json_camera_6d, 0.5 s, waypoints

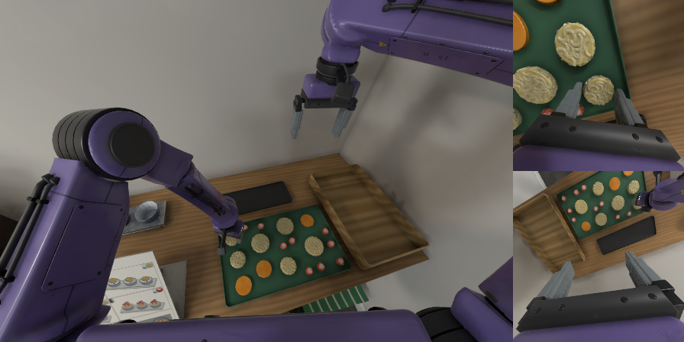R 144 -97 417, 0 65 76, -100 3 -3, 94. L -97 258 671, 0 65 76, -97 -20 17, 58. Base. Head -2 49. Camera 1530, 0 -65 -76
{"right": {"position": [0.144, -0.097, 0.417], "rotation": [0.041, 0.758, -0.651, -0.999, 0.030, -0.027], "gripper": 0.094}, "left": {"position": [-0.097, 0.258, 0.671], "rotation": [-0.260, 0.731, -0.631, -0.966, -0.196, 0.170], "gripper": 0.058}, "base": [0.000, 0.000, 0.000], "head": [-0.039, 0.860]}

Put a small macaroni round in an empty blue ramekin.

{"right": {"position": [0.144, -0.097, 0.417], "rotation": [0.041, 0.758, -0.651, -0.999, 0.030, -0.027], "gripper": 0.094}, "left": {"position": [-0.101, 0.239, 0.649], "rotation": [-0.259, 0.731, -0.631, -0.966, -0.196, 0.170], "gripper": 0.051}, "base": [0.000, 0.000, 0.000], "head": [-0.039, 0.860]}
